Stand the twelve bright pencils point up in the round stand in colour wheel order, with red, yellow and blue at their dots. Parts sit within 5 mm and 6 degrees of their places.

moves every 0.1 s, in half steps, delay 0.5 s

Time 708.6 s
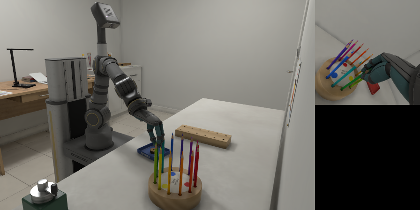C516 R503578409519596480560472425001t513531604i520546605m505544605e441530506

R497450505t500491500i500510500m500511500
R492428512
R487414519498504500500
R477414532494514499500
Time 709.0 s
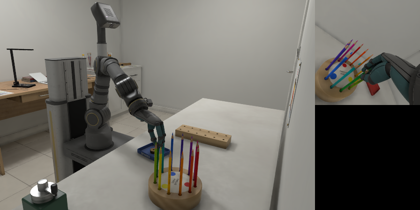C516 R504578409519596480560472425006t513529604i520549605m505547605e443531506

R471422544489524496500
R465436553485530495500
R465444555481534493500
R461452558478538492500
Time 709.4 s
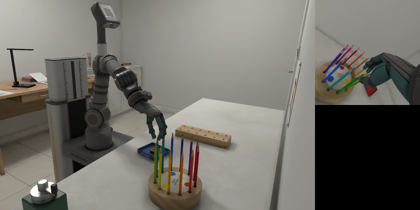C516 R503568410519596480559472425024t513521604i520558605m505558605e440530507

R462458561476538492500
R460464562476536492500
R462470560481532493500
R468476548485526495500
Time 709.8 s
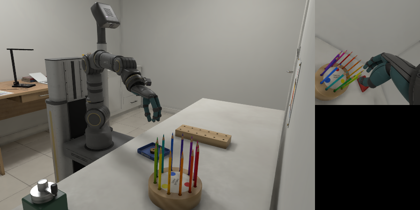C516 R497557417518594471548466419025t513521604i520558605m505558605e424529511

R474482537489518498500
R484490523494510499500
hold
hold
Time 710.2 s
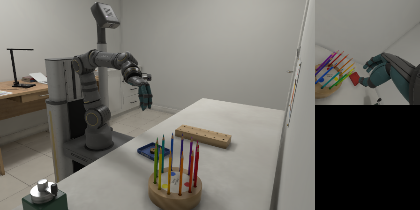C516 R491551427515589457530454416025t513521604i520559605m505558605e414530518

hold
hold
hold
hold
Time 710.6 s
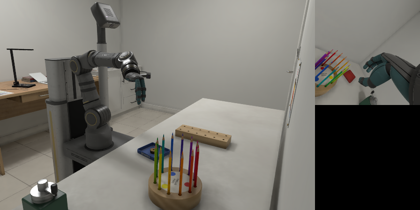C516 R487549432513586451522450417025t513521604i520559605m505558605e410531522

hold
hold
hold
R502500498
